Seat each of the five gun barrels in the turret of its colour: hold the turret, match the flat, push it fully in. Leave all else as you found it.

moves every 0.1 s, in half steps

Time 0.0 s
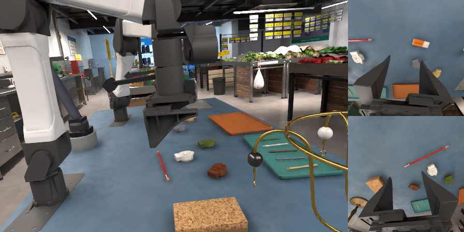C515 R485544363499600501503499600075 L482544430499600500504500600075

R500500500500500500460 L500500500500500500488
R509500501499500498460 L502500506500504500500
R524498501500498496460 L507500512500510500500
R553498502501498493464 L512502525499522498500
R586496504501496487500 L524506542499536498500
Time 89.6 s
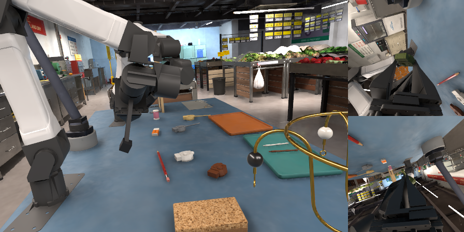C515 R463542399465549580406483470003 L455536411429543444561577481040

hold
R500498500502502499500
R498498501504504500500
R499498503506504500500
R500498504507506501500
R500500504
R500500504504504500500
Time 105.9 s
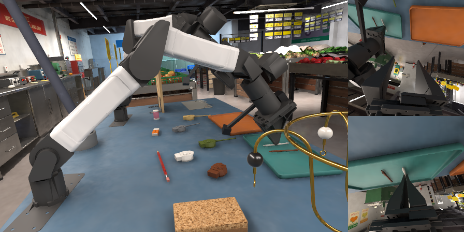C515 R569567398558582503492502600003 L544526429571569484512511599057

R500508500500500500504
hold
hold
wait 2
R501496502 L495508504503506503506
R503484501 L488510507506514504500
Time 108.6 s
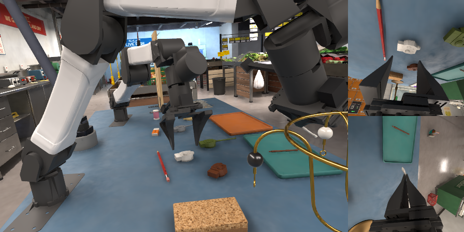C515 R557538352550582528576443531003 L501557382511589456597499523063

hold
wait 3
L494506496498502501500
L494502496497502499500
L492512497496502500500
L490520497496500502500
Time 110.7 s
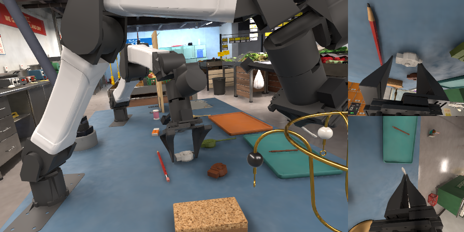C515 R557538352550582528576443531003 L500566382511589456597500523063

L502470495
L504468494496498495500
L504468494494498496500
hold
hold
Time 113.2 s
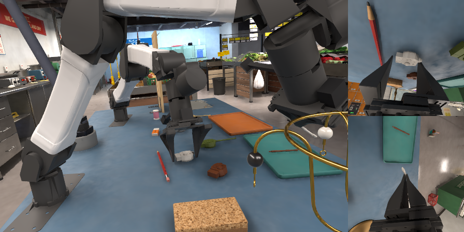C515 R557538352550582528576443531003 L501566382511589457597500524063

hold
L501498502500500500497
hold
L503498501500500500497
hold
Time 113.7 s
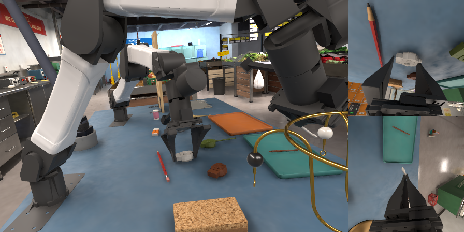C515 R557538352550582528576443531003 L500566382511589457597500524057

L501498502500500500497
hold
L503498501500500500497
hold
L500498500500500500497
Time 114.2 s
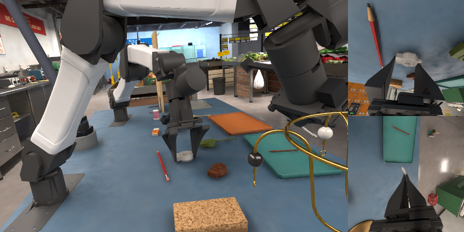C515 R557538352550582528576443531003 L500566382511589457597500524048

hold
L503498501500500500497
L503498501
L503498501500500500497
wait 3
R493490503504502500500 L502484499497500499500
R490492506507504501500 L504468498495500498500
R483494516512504504500 L506448500493498499500
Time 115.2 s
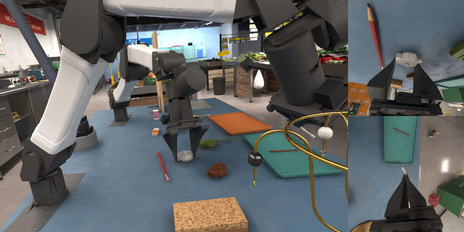C515 R556538352549582529577444529003 L501565383511589457597500524047

R477496524517506506500 L511428500487492499500
R473498528522508511500 L519412499478482500500
R469500530524510512500 L529404501468472502500
R463502532525512514500 L536414505460460508500
R460504534526512515500 L542432509455452512500
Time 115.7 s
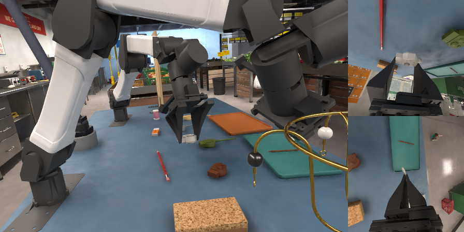C515 R550541358543582539584448516003 L505551383518581444591507540047

R460504536526512515500 L545448503451446518500
R462504535526512515500 L543454495448448521500
R460504536526512517500 L542454485444448523500
R459502536525512518500 L542450476441452524500
R459500536525510518500 L541442474439454525500
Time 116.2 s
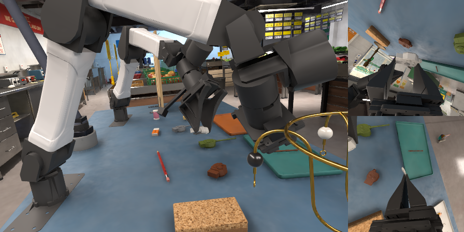C515 R541544365535580549592460499003 L514544380532561427567540562047

R458500534524510516500 L542436476437458526500
R458500534525512518500 L539428484435462526500
R458500534523512519500 L536426492433466527500
R457498533523512519500 L533422502432470530500
R456498531523512519500 L529418508432474530500
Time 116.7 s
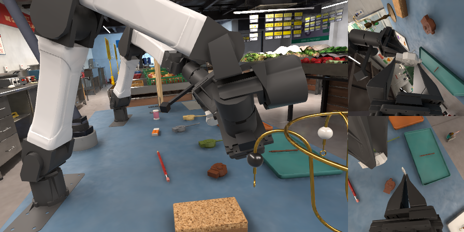C515 R533546371528576559596476486003 L522532377544532416539578550047

R454500530523512519500 L522414512430478531500
R454500530524512521500 L517416515429482531500
R456496531521510520500 L512434513429486533500
R460488529519510520500 L509452507432490534500
R467480524515508516500 L500462500437496530500
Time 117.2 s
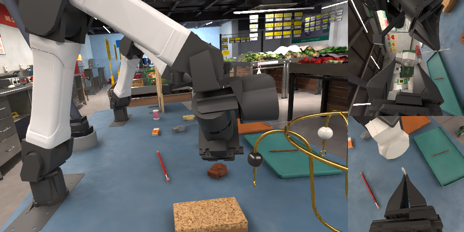C515 R524546376522570568597494475003 L525519378550500413514599508047

R473474519513506512500 L494476496446498526500
R484466513509504505500 L495494498459500521500
R496464510504502500500 L493506499473502518500
R499470507
L492514497494502507500
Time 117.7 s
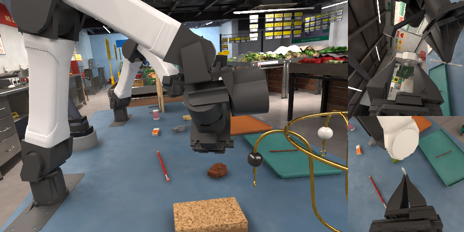C515 R522542377521569570596499473003 L525514379551484415503599483047

R502480506
hold
hold
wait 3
L494508496499494503500
L494502496498486501500
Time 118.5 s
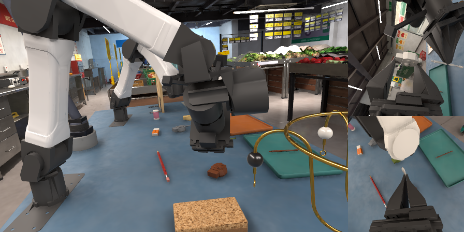C515 R521542378520569570596499473003 L525514379552483416503598482047

L492496497498474501500
L492490501498464501500
L488484507498458501500
L487480512497458499500
L488480513497466499500
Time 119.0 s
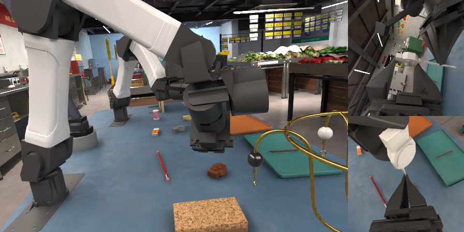C515 R521542378520569570596499473003 L524517378572487432504599485047

L490482513497476499500
L490484508
L491486506
hold
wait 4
L497498497500498500500
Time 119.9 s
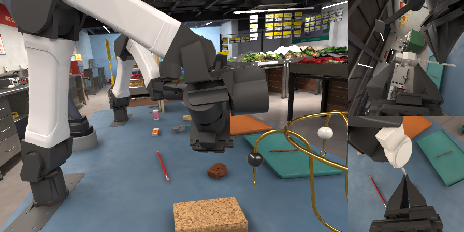C515 R521542378520569570596499473003 L523517379577487438504599485047

L501512491501498502500
L502516488502498504500
L504516490
L503514490502498504500
hold
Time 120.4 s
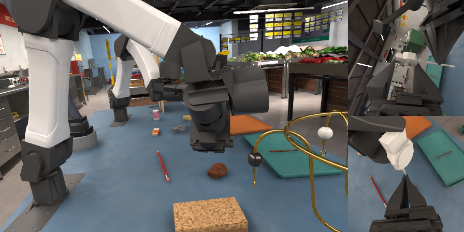C515 R521542378520569570596499473003 L523518379578488439504599486047

L501514493502500504500
L501512493
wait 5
R505476507506498493500 L500534494509500505500
R506470509508498493500 L498558494516500508500
R505464511511498491500 L498582494524502512500
R505458513515498490500 L496608495532502515500
R508444519520496485500 L493646499543502521500
R509428522524496479500 L491688504556502527500
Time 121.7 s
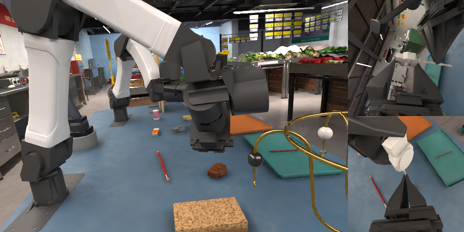C515 R522542378521568570596499473003 L523520379578490438502599487047

R512412525530494477500 L485728510567504533500
R513396527534494471500 L478768515580504539500
R513382531539492469500 L469802524590506546500
R514366535544490465500 L464834534600506550500
R513354538547490461500 L454864547609508555500
R514340540552488457500 L444898559622508561500
R513324542557486453500 L432930571633510567500
R512312545559486450500 L422956584642512572500
R510310546559484450500 L421962588643512571500
R509312544 L424950585641512570500
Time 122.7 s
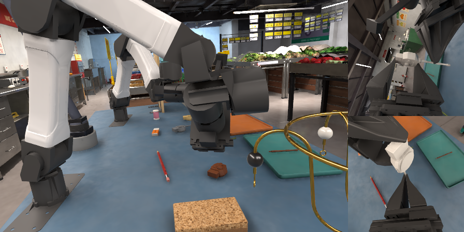C515 R522541378521567571596498473003 L523523378578494437500600491047

R510328541555486454500 L434914572630510564500
R511346539548488459500 L447874556616508556500
R510364535543490463500 L458832545602506549500
R511382532537492468500 L469788534586504543500
R509402529532492472500 L477742522573504537500
R510420524526494479500 L486696512560502530500
R509438518521496483500 L491652506546502522500
R507454512514498488500 L496608500533502517500
R506470509510498492500 L498572496522500511500
R504484505505498496500 L500534494509500505500
R501498502500500500500 L502494499497500499500
R499512498497500503500 L501460502487500495500
R498518494493500505500 L496444502482500492500
R495522493491500506500 L497434503479500491500
L498432505478500489500
R495524493
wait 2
R495524493491500506515
